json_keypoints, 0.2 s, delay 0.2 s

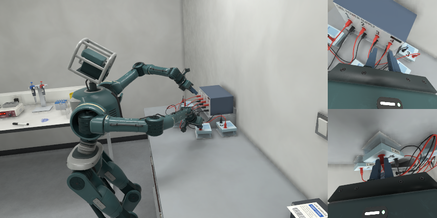R 612 132 81, 42 58 -70, -80 60 1, 11. L 601 327 246, 63 30 -71, 44 -90 0, 30. Base. Camera 448 -1389 765, -3 94 -34, 100 1 -6
{"right": {"points": [560.9, 62.5, 164.5, 624.1, 122.7, 80.7, 599.4, 141.1, 81.0]}, "left": {"points": [525.6, 290.3, 331.6, 612.0, 304.5, 245.9, 590.1, 349.2, 245.7]}, "base": [0.0, 0.0, 0.000]}

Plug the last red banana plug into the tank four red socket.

{"right": {"points": [561.9, 62.7, 165.5, 630.7, 118.7, 81.7, 594.8, 145.5, 82.0]}, "left": {"points": [525.8, 290.4, 331.3, 612.2, 304.6, 245.6, 590.3, 349.3, 245.4]}}
